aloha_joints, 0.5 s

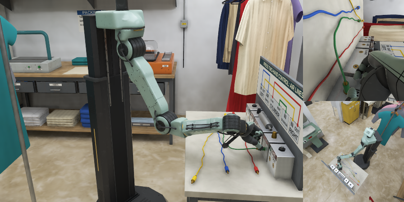R joints -4 26 84 57 -88 -129, 685 238 61, 63 45 -64, -58 82 1, 14, tips 23 33 128, 23 79 131, 8 53 89, -13 49 79. Torso joints 575. Base. Camera 1097 -962 707, -64 69 -34, 74 67 -2
[-0.075, 0.448, 1.472, 0.994, -1.538, -2.243, 0.12, 0.023, 0.033, 0.128, 0.023, 0.079, 0.131, 0.008, 0.053, 0.089, -0.013, 0.049, 0.079, 0.575, 0.000, 0.000, 0.000]

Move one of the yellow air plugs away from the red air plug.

[-0.264, 0.289, 1.763, 0.825, -1.420, -1.596, 0.12, 0.023, 0.032, 0.129, 0.023, 0.080, 0.130, 0.008, 0.053, 0.089, -0.013, 0.048, 0.080, 0.575, 0.000, 0.000, 0.000]
